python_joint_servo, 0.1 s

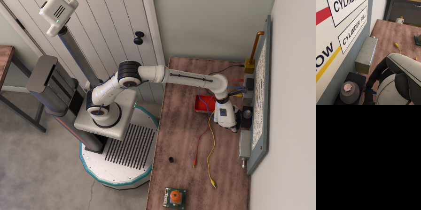R joints -17 32 84 -53 63 116, 776 117 79, 40 25 -88, 9 -97 -24, 0, tips 22 52 155, 26 78 157, 9 64 88, -15 61 79, -32 59 72. Torso joints 458. Base. Camera 727 -517 1739, -21 34 -92, 95 29 -11
arm.servo_j([-0.301, 0.559, 1.466, -0.925, 1.094, 2.017])
arm.gripper.move(0.000)
arm.move_thumb(0.022, 0.052, 0.155)
arm.move_index(0.026, 0.078, 0.157)
arm.move_middle(0.009, 0.064, 0.088)
arm.move_ring(-0.015, 0.061, 0.079)
arm.move_little(-0.032, 0.059, 0.072)
torso.move(0.458)
base.move(0.000, 0.000, 0.000)

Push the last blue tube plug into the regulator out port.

arm.servo_j([-0.301, 0.570, 1.449, -0.923, 1.100, 2.010])
arm.move_thumb(0.026, 0.071, 0.145)
arm.move_index(0.030, 0.060, 0.146)
arm.move_ring(-0.014, 0.062, 0.079)
arm.move_little(-0.031, 0.060, 0.072)
